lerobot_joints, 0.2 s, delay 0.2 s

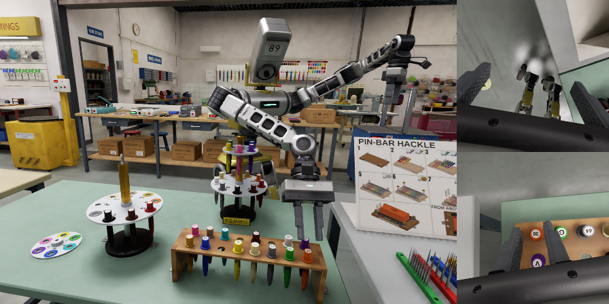R joints 98 33 -124 61 -104 53 -107, 664 -355 161, 47 -32 -82, -56 -83 0, 29. L joints 130 40 -109 69 -65 107 -139, 490 290 440, 0 0 -100, 23 -97 0, 110. Torso joints 411. Base. Camera 966 -772 477, -81 52 -26, 54 84 2
{"right_j1.pos": 98.4, "right_j2.pos": 33.0, "right_j3.pos": -124.0, "right_j4.pos": 60.8, "right_j5.pos": -104.2, "right_j6.pos": 53.3, "right_j7.pos": -106.5, "right_grip.pos": 27, "left_j1.pos": 129.8, "left_j2.pos": 40.0, "left_j3.pos": -109.4, "left_j4.pos": 68.6, "left_j5.pos": -64.9, "left_j6.pos": 107.4, "left_j7.pos": -139.3, "left_grip.pos": 100, "t1.pos": 410.7, "forward.pos": 0.0, "left.pos": 0.0, "turn_left.pos": 0.0}

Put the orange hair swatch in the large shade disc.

{"right_j1.pos": 93.3, "right_j2.pos": 31.6, "right_j3.pos": -124.6, "right_j4.pos": 57.9, "right_j5.pos": -106.7, "right_j6.pos": 49.2, "right_j7.pos": -103.7, "right_grip.pos": 27, "left_j1.pos": 129.9, "left_j2.pos": 40.0, "left_j3.pos": -109.4, "left_j4.pos": 68.6, "left_j5.pos": -64.9, "left_j6.pos": 107.5, "left_j7.pos": -139.3, "left_grip.pos": 100, "t1.pos": 410.7, "forward.pos": -0.2, "left.pos": 0.0, "turn_left.pos": 0.0}
